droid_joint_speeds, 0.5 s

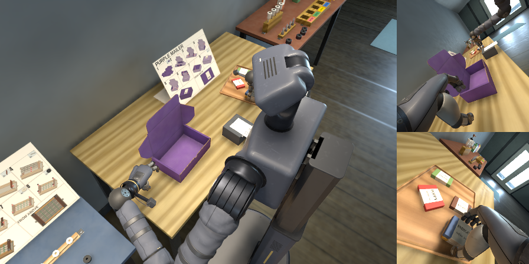R joints -12 35 24 93 1 -85 75, 336 -631 38, 0 1 -100, -4 -100 -1, 66, tips 15 6 124, 21 87 126, 4 87 125, -12 87 121, -28 89 109. L joints 6 42 -11 110 93 -70 -59, 428 175 161, 8 -37 -93, -20 91 -37, 60, tips 14 -9 124, 24 -84 125, 6 -84 125, -10 -41 66, -21 -39 60. Torso joints 788. Base. Camera -32 545 1161, 34 -53 -78, -85 -53 0

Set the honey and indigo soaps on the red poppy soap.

[0.02, -0.03, -0.03, -0.10, -0.04, 0.09, 0.02, 0.32, 0.000, 0.000, 0.000, 0.000, 0.000, 0.000, 0.000, 0.000, 0.000, 0.000, 0.000, 0.000, 0.000, 0.000, 0.000, 0.00, 0.00, 0.00, 0.00, 0.00, 0.00, 0.00, 0.37, 0.000, 0.000, 0.000, 0.000, 0.000, 0.000, 0.000, 0.000, 0.000, 0.000, 0.000, 0.000, 0.000, 0.000, 0.000, 0.000, 0.000, 0.000, 0.000]
